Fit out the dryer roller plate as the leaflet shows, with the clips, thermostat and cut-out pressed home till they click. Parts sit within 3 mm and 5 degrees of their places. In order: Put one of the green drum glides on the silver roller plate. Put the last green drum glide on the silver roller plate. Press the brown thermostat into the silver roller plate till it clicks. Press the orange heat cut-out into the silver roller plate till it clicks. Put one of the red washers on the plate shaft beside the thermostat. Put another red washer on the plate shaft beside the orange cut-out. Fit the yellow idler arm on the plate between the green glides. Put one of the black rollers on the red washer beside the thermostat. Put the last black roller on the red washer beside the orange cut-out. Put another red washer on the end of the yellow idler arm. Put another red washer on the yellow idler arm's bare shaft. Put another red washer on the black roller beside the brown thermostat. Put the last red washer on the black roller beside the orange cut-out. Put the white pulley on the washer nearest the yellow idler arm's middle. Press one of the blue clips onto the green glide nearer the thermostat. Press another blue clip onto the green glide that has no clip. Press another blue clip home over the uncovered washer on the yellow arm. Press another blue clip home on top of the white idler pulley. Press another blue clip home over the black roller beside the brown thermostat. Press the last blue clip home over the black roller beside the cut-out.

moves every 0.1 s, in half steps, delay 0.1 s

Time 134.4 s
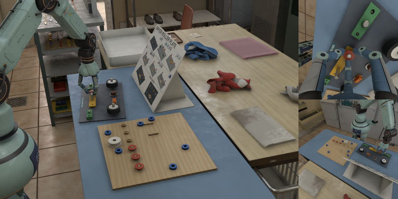C528 R426698648500600500599500514025t500482646i518511646m481511646e400573591

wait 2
Rt500504498i495498498m506496497
Rt500499500i500499500m501500500
Rt500498500i502501500m498501500
Rt500496500i503502500m496502500
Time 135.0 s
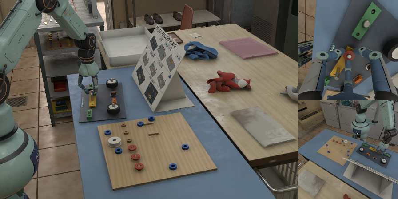C528 R425698648500600500599500514027t500481647i519512646m480511646e400573591

Rt500492500i505503500m495503500
Rm494504500
Ri502500501m494504501
Rt500499500
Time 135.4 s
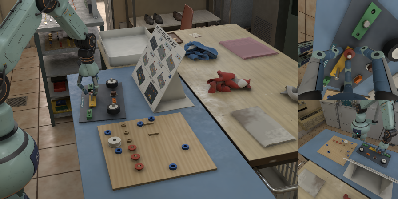C528 R425698648500600500599500514040t500473647i524515646m475514646e400573591

R501492498i500499500
R502476497m497502501
R510458483500498500500t500499500i501501500m501499500
R522446457500496500500m503498500
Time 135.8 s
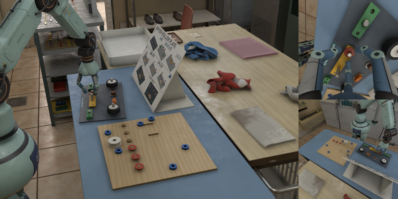C528 R426696648500600500599500514043t500472647i524514647m472516647e400572590

R531448433500494500500
R539460419499494502500
R543474412499492502500
R545484408500490500500
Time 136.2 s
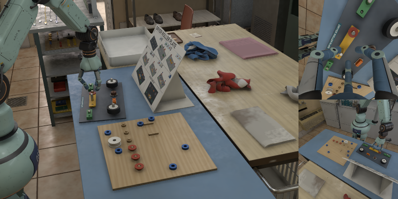C528 R432685635500600500598500518042t500471647i524515647m474515647e401562579

R543492407498488499500
R544496406498488499500
R546498407498488499500
R545498408498488499500
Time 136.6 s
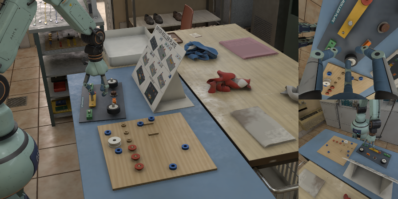C528 R442683614500600501596500526042t500471647i525515647m475515647e405555567

R544500406498486499500
R546500407498486499500
R545500408498486499500
R545500408498486499500
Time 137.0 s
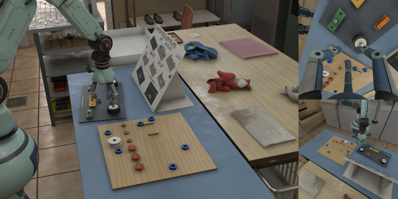C528 R452683593500600501593500536042t500471647i525515647m475515647e409552557

R546500407498488499500
R543502407500488500500
R543502407500488500500
R545504408498488499500
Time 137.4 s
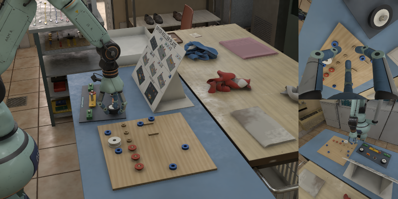C528 R462683572500600501589500546042t500471647i525515647m475515647e413551547

R546506407498488499500
R546510407498490499500
R544518410498492499500
R542526418498492499500
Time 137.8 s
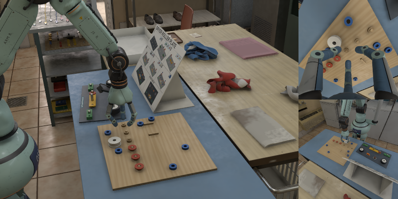C528 R473685549500600501584500554042t500471647i525515647m475515647e420554536

R534534432498494499500
R524538454
R511534476498498499500
R505524491
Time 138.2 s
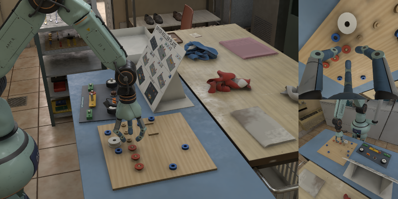C528 R479691536500600501582500557042t500471647i525515647m475515647e426558531

R501516498498500499500
R500510500
hold
hold
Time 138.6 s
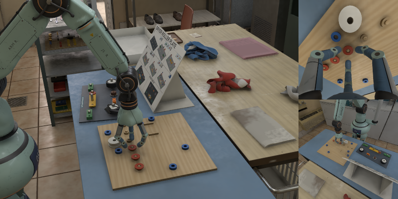C528 R480695535500600500582500557042t500471647i525515647m475515647e429561531

hold
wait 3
R500502500500498500500
R498504499500494500500
R498506499500490500500
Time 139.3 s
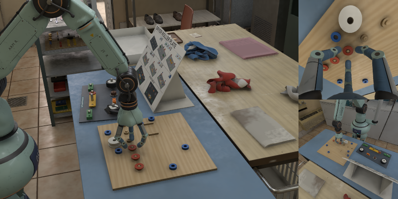C528 R480696535500600500581500558042t500471647i525515647m475515647e429561531

R498508499500488500500
R500508500500492500500
R500508500
R500508500
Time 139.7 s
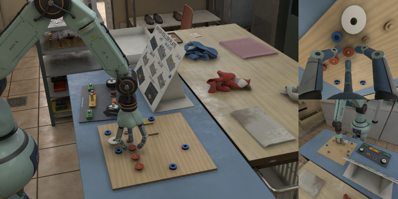C528 R479697535500600500577500563042t500471647i525515647m475515647e430562531

R500508500
R500508500
R500508500
R500508500
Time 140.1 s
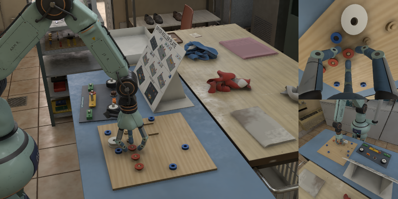C528 R479699535500600500577500563042t500471647i525515647m475515647e431563531

R500508500
R500506500
hold
hold
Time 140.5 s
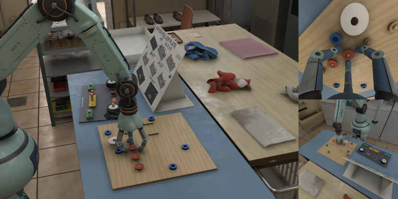C528 R479700535500600500577500563042t500471647i525515647m475514647e432564531

Rt500505500i496497500m504498500
hold
Rt500506500i495497500m505498500
Rt500506500i495497500m504498500
Rt500505500i495497500m504497500
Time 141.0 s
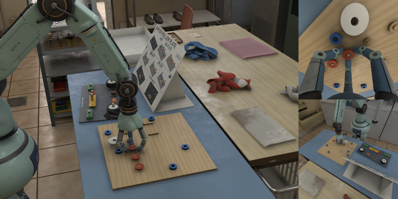C528 R479700535500600500577500563030t500478647i520511647m479512647e432564531

Rt500506500i495497500m504497500
Rt500503498i496498498m504498498
Rt500506497i492495496m508496496
Rt500509495i488493493m512493494
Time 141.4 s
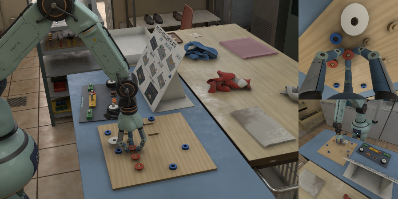C528 R479700535500600500577500563027t500480647i518511647m480512647e432564531

hold
R500498500m510493495
R499482502i490494495
R496464507
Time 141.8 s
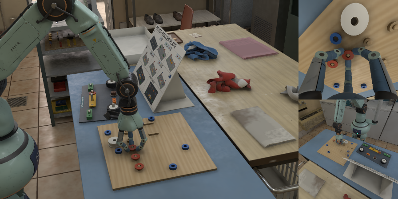C528 R479699535500600500577500563026t500480646i517510646m481511646e431563531

R485446526500502500500
R472438549500504500500
R461448572500508500500
R453462586499512502500
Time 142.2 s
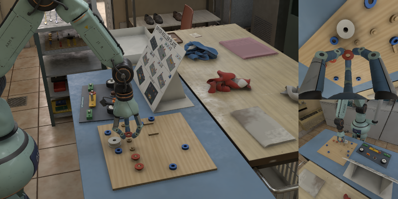C528 R475688543501600500579499562026t500480646i517511646m481511646e424556534

R451476590501514503500i491493495m511494495
R449486593502516501500
R448492595502518501500
R448496595502518501500
